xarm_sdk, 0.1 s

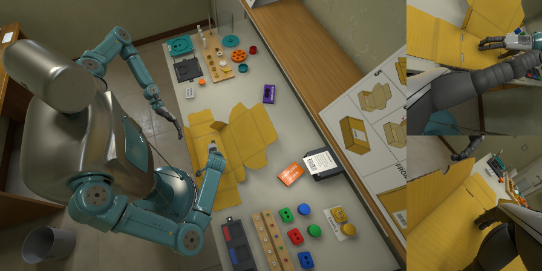R 426 -54 15, 11 1 -99, 8 100 1, 96, tips 16 -8 123, 21 106 124, 5 105 125. L 233 107 88, -36 -91 -19, -75 16 64, 95, tips 116 -11 65, 23 -120 117, 4 -121 123. Base. Camera 388 -440 993, 1 47 -88, 96 -26 -13
right.set_servo_cartesian([426.0, -54.0, 15.4, 179.2, 6.4, 175.3])
right.set_gripper_position(850)
right.move_thumb(16.1, -8.1, 122.6)
right.move_index(21.1, 106.3, 123.7)
right.move_middle(4.8, 105.1, 125.2)
left.set_servo_cartesian([233.3, 106.6, 87.6, 106.6, -47.9, -34.2])
left.set_gripper_position(841)
left.move_thumb(116.1, -10.8, 65.5)
left.move_index(22.9, -120.3, 117.2)
left.move_middle(3.8, -121.2, 122.9)
base.move(0.0, 0.0, 0.0)

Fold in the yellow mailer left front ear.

right.set_servo_cartesian([422.7, -55.7, 6.6, 180.0, 5.9, 175.6])
right.move_thumb(18.7, -8.2, 122.9)
right.move_index(21.0, 106.7, 124.6)
right.move_middle(5.8, 108.1, 125.7)
left.set_servo_cartesian([245.6, 137.7, 83.0, 109.5, -45.2, -43.4])
left.set_gripper_position(840)
left.move_index(23.0, -120.6, 117.8)
left.move_middle(4.3, -121.0, 122.9)
base.move(0.0, 0.1, 0.0)
